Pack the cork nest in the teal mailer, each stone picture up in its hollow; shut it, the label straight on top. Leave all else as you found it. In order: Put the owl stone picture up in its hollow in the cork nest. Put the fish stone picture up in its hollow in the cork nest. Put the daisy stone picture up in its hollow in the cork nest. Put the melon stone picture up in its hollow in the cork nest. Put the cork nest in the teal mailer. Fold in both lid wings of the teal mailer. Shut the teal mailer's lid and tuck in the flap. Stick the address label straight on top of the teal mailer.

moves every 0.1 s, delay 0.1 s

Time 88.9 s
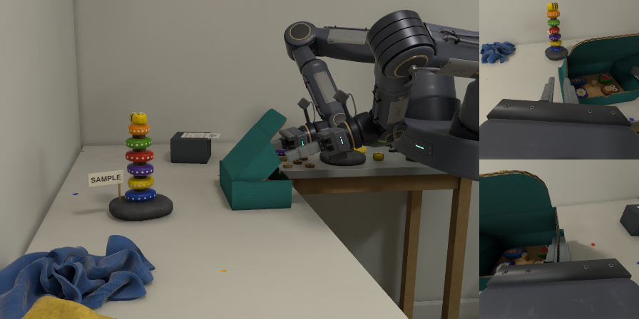C513 R506581612404523486486501599002e542513673 L523572559407536497503516599018e566509499

L501483489489512489520
L497482492489512489500
L493483496490512489500
L489483498490512489500
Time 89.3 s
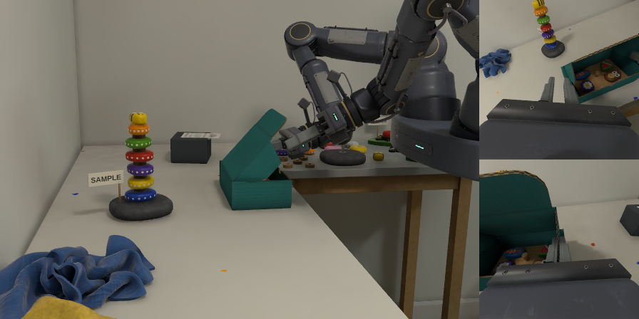C513 R506581612404523486486501599002e542513673 L523565555414551505523530593018e578485494

L488483499489512489500
L488482499489513489500
L489483500490513489500
L489483500490512489500
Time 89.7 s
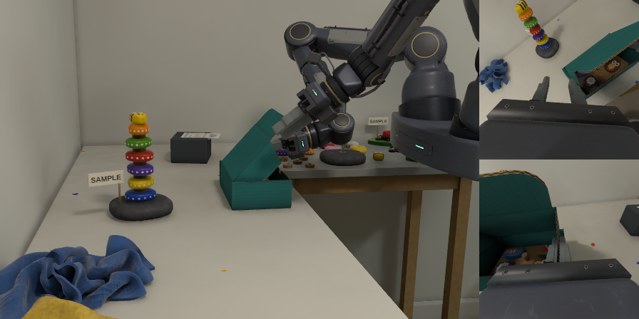C513 R506581612404523486486501599002e542513673 L517558554425565511545538581038e588465501

L491485502491511490500
L493489504493509492500
L496494505494506494500e502483536
L496495504495505495500e501487531
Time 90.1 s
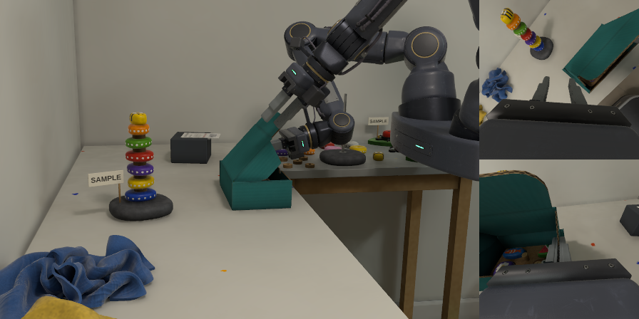C513 R506581612404523486486501599002e542513673 L513552555436576513561540568038e594451515

L495494507494506495500e498495518
L494495512493508493500e492504501
L496498518492510491500
L496499521491511490500
